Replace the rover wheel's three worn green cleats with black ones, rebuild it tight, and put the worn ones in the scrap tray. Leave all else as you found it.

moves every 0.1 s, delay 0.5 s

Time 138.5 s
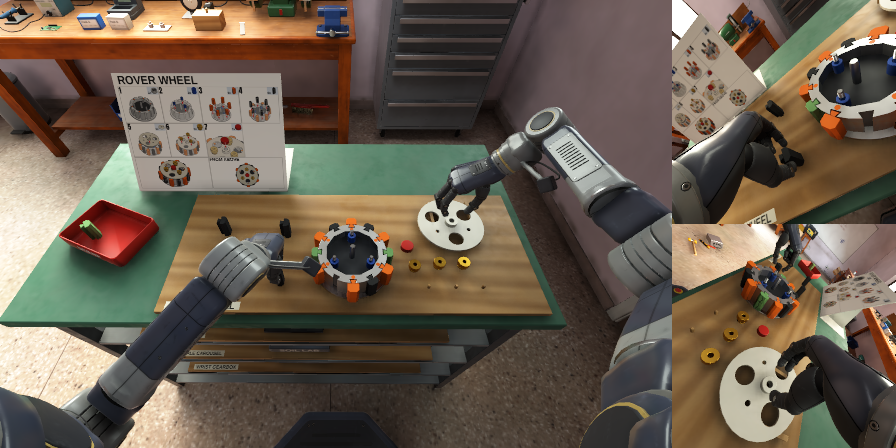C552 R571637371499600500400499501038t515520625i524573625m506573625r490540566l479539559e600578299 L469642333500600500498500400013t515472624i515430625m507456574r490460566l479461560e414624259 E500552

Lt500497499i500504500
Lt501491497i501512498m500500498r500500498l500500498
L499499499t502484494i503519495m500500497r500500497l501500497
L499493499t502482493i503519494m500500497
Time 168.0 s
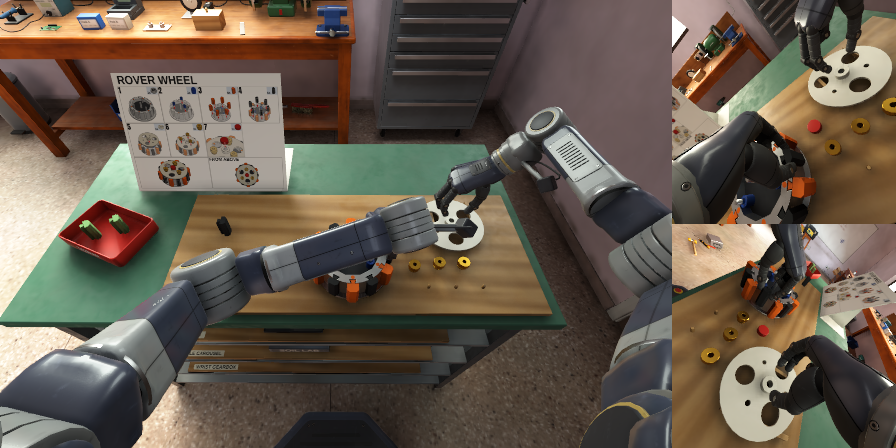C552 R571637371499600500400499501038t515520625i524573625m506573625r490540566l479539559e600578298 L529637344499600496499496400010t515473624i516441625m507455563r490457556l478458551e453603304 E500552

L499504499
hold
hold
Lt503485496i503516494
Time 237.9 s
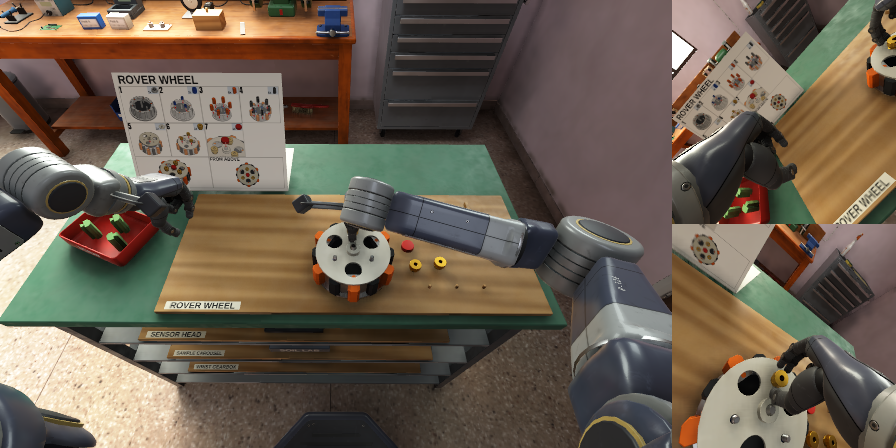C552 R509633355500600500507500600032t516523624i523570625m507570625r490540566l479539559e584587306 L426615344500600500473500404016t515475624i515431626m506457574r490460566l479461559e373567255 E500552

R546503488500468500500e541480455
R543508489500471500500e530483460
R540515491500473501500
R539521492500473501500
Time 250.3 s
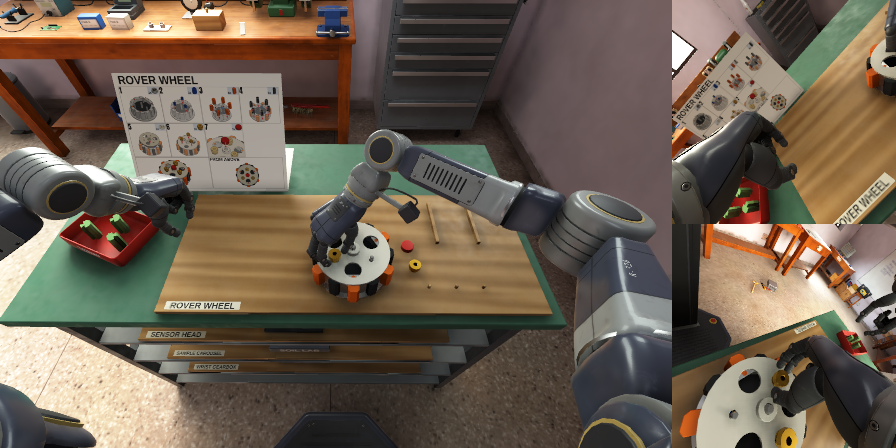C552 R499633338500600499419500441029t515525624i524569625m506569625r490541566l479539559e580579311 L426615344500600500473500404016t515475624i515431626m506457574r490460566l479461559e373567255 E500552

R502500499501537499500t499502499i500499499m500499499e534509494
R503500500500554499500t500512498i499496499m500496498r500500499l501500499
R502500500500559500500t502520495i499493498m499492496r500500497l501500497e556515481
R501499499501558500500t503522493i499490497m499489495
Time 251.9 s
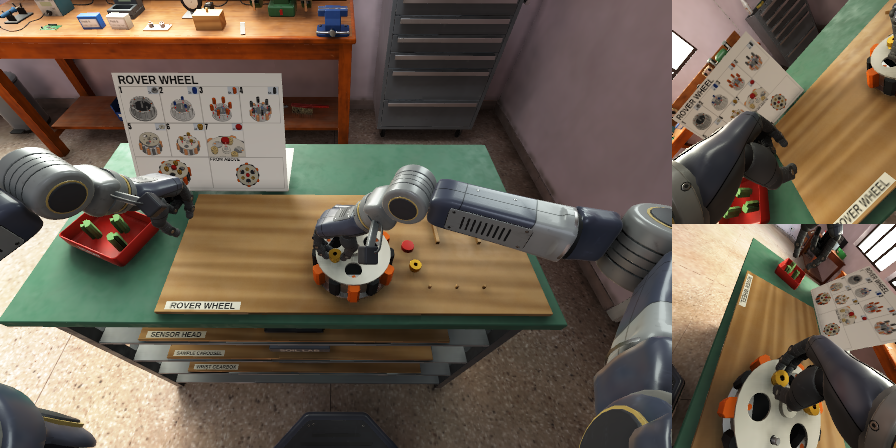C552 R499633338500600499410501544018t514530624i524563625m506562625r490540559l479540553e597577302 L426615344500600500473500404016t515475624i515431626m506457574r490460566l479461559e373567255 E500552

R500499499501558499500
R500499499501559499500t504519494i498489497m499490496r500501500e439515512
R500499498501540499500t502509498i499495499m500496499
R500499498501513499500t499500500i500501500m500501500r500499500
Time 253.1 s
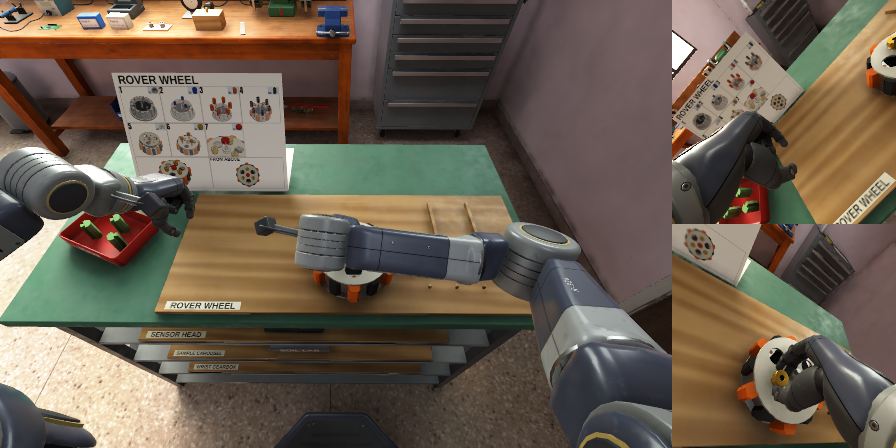C552 R500634338500600500519500598023t514527624i524566625m506565625r490542556l478542551e573592308 L426615344500600500473500404016t515475624i515431626m506457574r490460566l479461559e374567255 E500552

R501499500500464501500r500500503l500499503
R501499501500465501500r500500502l500500502
R501499501500464501500r500500502l500500502
R500499500500463501500
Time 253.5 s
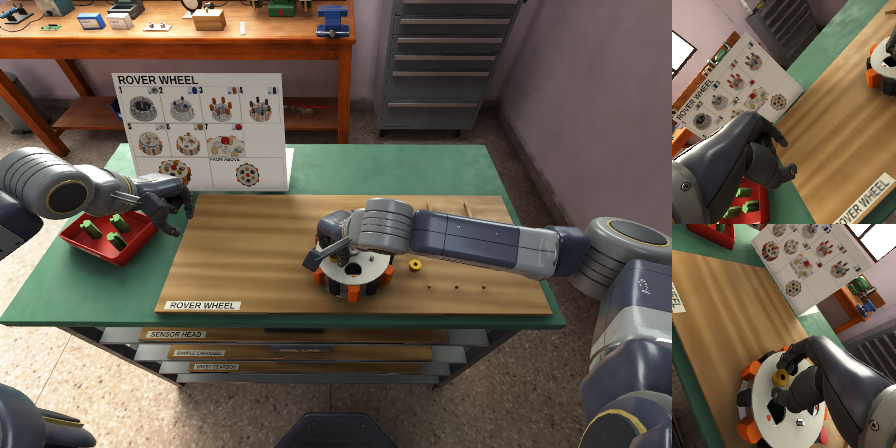C552 R499634338501600499441501581027t514525624i524568625m506568625r490541557l478542552e593583303 L426615344500600500473500404016t515475624i515431626m506457574r490460566l479461559e373567255 E500552

R499499499500462501500r500500502l500500502e482520506
R500499499500456500500r500500502e471523510
R501500499500448500500l501500502
R501500498500443500500
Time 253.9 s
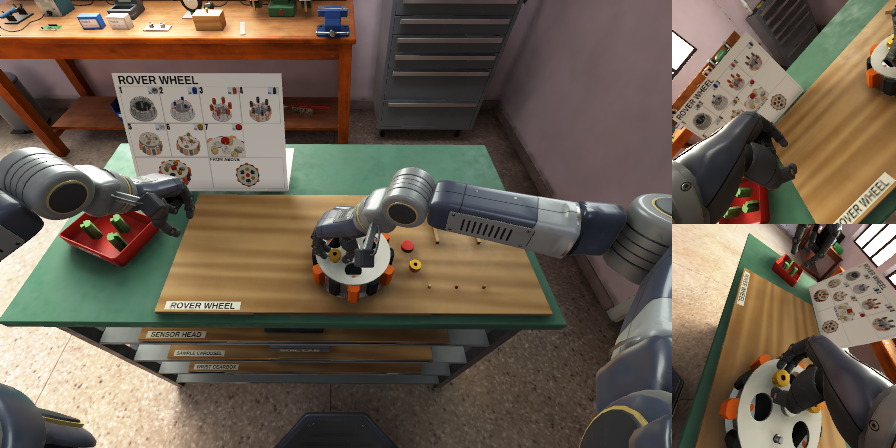C552 R500634338501600500407501536029t515525624i524569625m506569625r490540562l478540556e597574303 L426615344500600500473500404016t515475624i515431626m506457574r490460566l479461559e373567255 E500552

R500500499500442500500t500501500i500498500m500498500e445484526
R500500499500442499500t500504500i500495500m500495500e442475523
R500498499501442499500i500495500
R501498499501459500500t500504500i500495500m500495500
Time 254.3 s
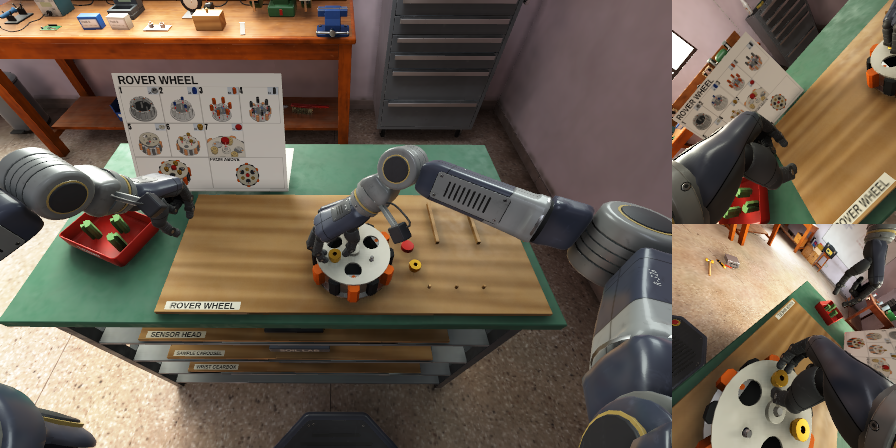C552 R499633338500600500403500476029t515525624i524569625m506569625r490540565l478540558e589581306 L426615344500600500473500404016t515475624i515431626m506457574r490460566l479461559e373567255 E500552

R501499499500483499500t500501500i500499500m500499500
Rt500510497i499496498m500496498r500500499l500500499
Rt501518494i499492497m500493496r500500497l500500497
Rt501522493i499490497m500491496
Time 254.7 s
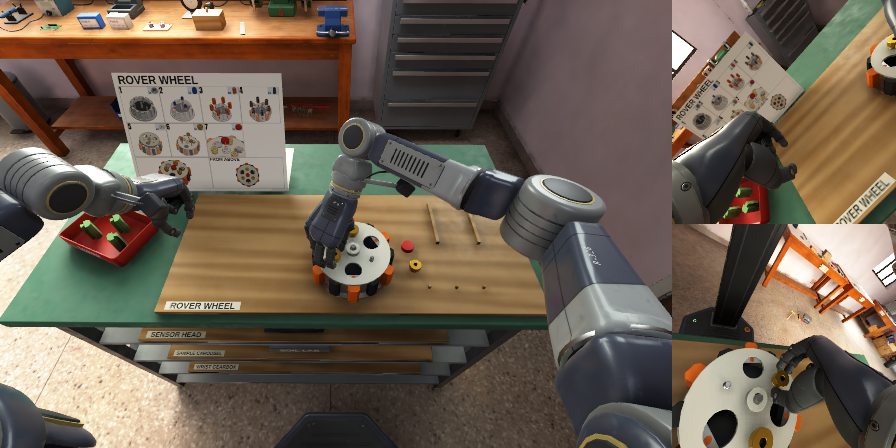C552 R499634338500600499456499410026t515526624i524567625m506567625r490540566l479539559e567576316 L426615344500600500473500404016t515475624i515431626m506457574r490460566l479461559e373567255 E500552

R501499499r500500497
Ri498490497m500490496r500500497l501501498
R501499499501517500500l501501498
R502500499501542500500r500500497l500501498e542508493
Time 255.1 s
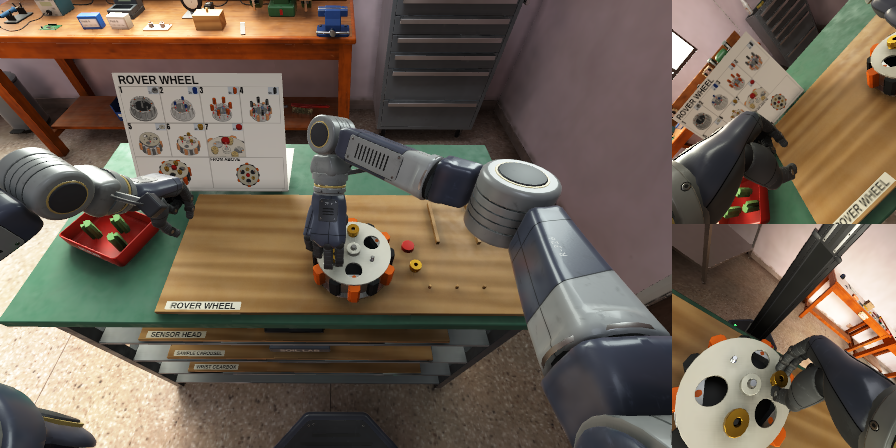C552 R499633338500600499491499400021t516527624i524563625m506563625r490540566l479539559e556573318 L426615344500600500473500404016t515475624i515431626m506457574r490460566l479461559e374567255 E500552

R502500499500555501500t502521493r500500497l500500498
R502499499500558501500e557513481
R501500499500558500500m499490496r499501498l500501498
R501500499500557500500
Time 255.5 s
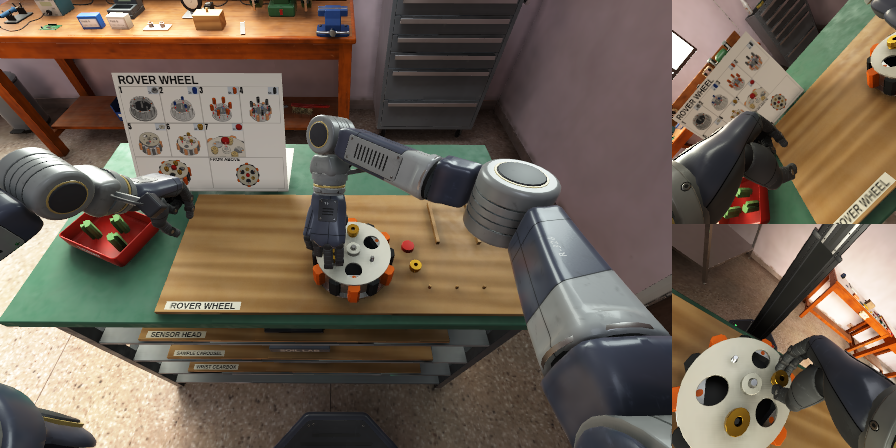C552 R500634338501600499491499400018t516529624i524562625m506563625r491540562l479540556e556573318 L426615344500600500473500404016t515475624i515431626m506457574r490460566l479461559e374567255 E500552

R501499499501552501500e539500478
R501499499501545501500r500501499l500501499
R501499499500540500500
R501500499500538500500e511497493
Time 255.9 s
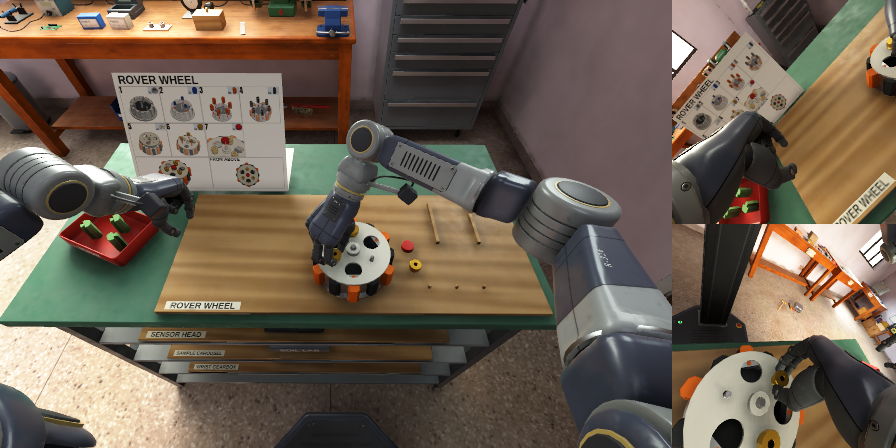C552 R499634338500600500426500433018t515529624i524562625m507563625r491540559l479540553e577578313 L426615344500600500473500404016t515475624i515431626m506457574r490460566l479461559e373567255 E500552

R501500499501537500500t504520493r500501499
R502500498501536500500
R501500498500537499500
R501500499500541499500
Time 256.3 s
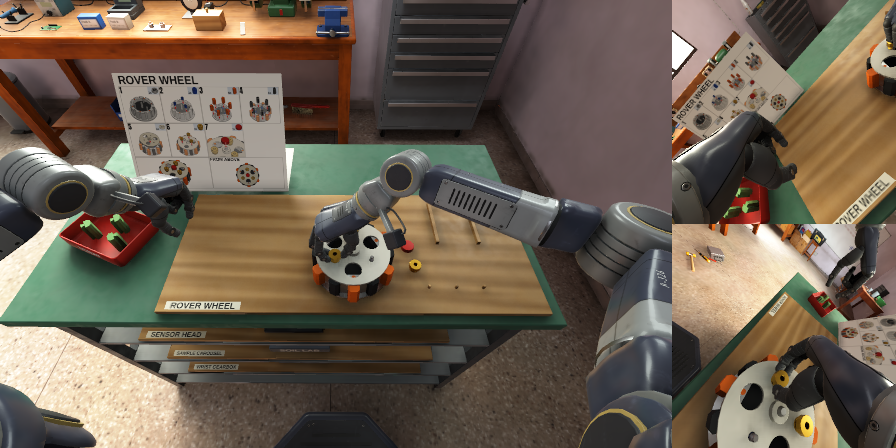C552 R499634338500600500400500505018t514530624i523562625m506563625r490541557l478542552e594579304 L426615344500600500473500404016t515475624i515431626m506457574r490460566l479461559e373567255 E500552

R501499499501546499500
R501499499501551499500e460522514
R501500499500556499500
R501499500500559499500e440517516
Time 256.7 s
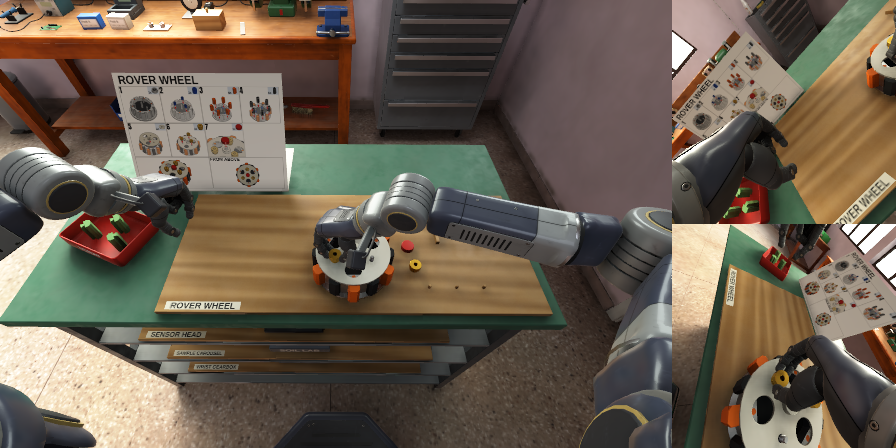C552 R499634338499600500418500557018t515530624i524562625m506563625r490542556l478542551e597579301 L426615344500600500473500404016t515475624i515431626m506457574r490460566l479461559e373567255 E500552

R501499499500558499500t502517495i499491497m500491497r500501500
R501499499501537498500t501507498i499496499m500496499
R501499499500510498500t500499500i500501500m500501500r500499500
R501499499500481499500t501498500i500502500m500502500r500499500e518493500
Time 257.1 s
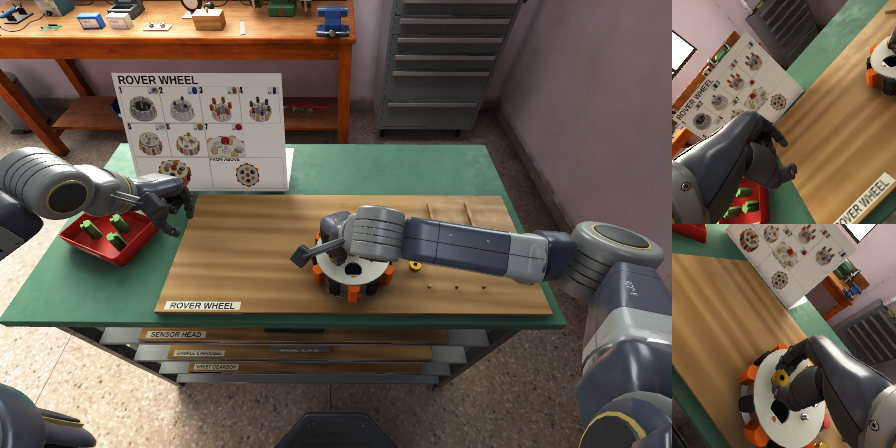C552 R499634338499600500473500596018t516530624i524563625m506564625r490542556l478542551e586588305 L426615344500600500473500404016t515475624i515431626m506457574r490460566l479461559e373567255 E500552

R501500499500457500500t501498500i500504500m500503500
R502500499500445500500t500497500i500504500m500503500e556483490
R502500498500443500500
R502499498500446500500i500502500e547478485
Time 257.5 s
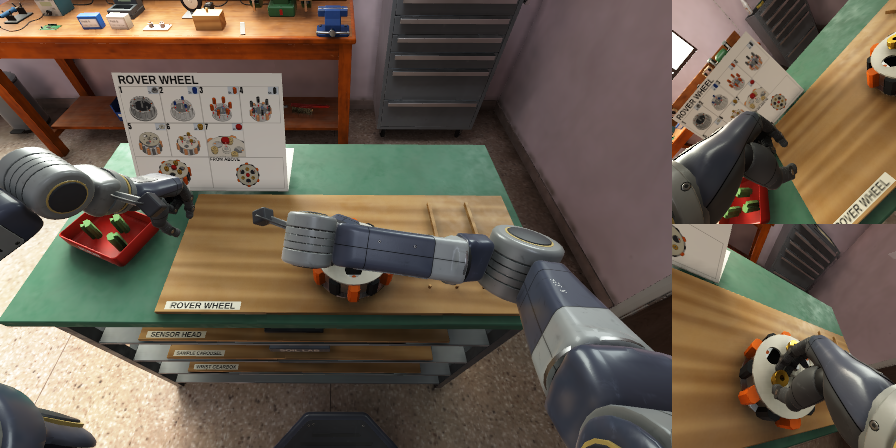C552 R500634338499600500547500588018t515529624i524562625m506564625r490543556l478542551e565595309 L426615344500600500473500404016t515475624i515431626m506457574r490460566l479461559e374567255 E500552

R501499499500450500500m500501500r500498503l500499501
R501499499500455501500i500501500m500501500r500499506l501497504e525468496
R501500500500460501500r500499505l501498506
R501499501500464501500i500501500m500501500l500499504
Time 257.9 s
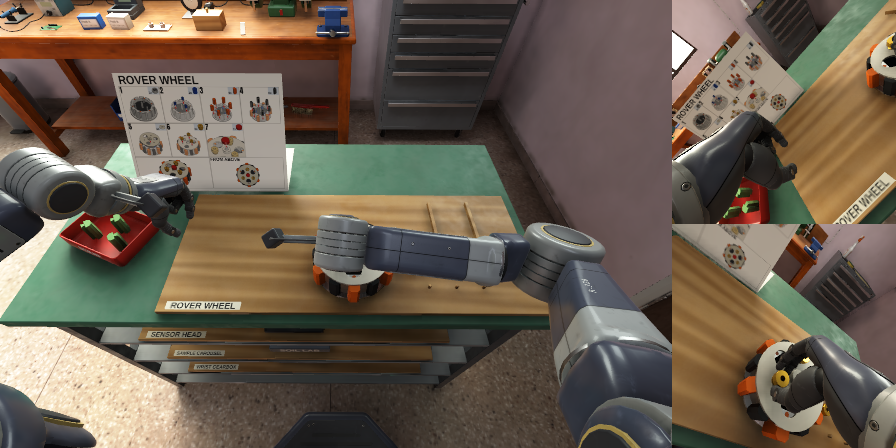C552 R499634338500600500496500600025t516526624i524566625m506567625r490542556l478542551e579590307 L426615344500600500473500404016t515475624i515431626m506457574r490460566l479461559e373567255 E500552

R501499501500465501500r500500502l500500503
R501499500500465501500r500500502
R500499500500464501500l500500502
R500499499500463500500r500500502e481521506
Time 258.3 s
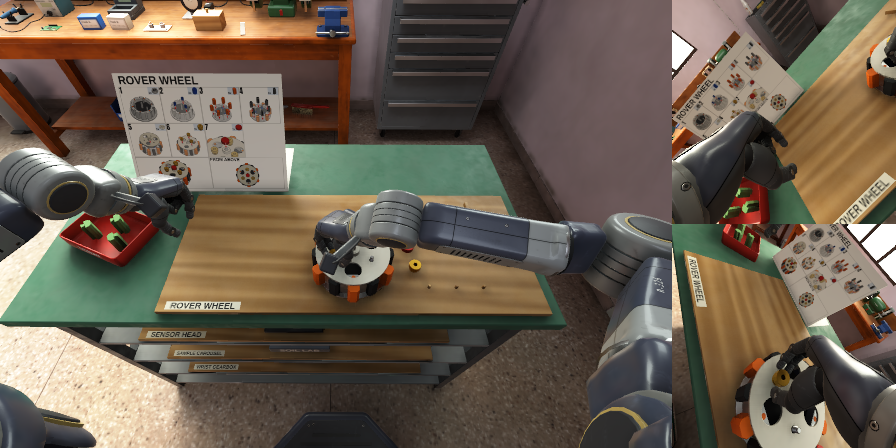C552 R499634337501600500428501569028t516525624i524568625m506568625r490540559l478541553e595579303 L426615344500600500473500404016t515475624i515431626m506457574r490460566l479461559e373567255 E500552

R500500499500457500500r500500502e470522511
R501500499500448500500r500500502l501499501
R500500499500443500500
R500499499500442500500t499501500i500498500m500498500e444486526
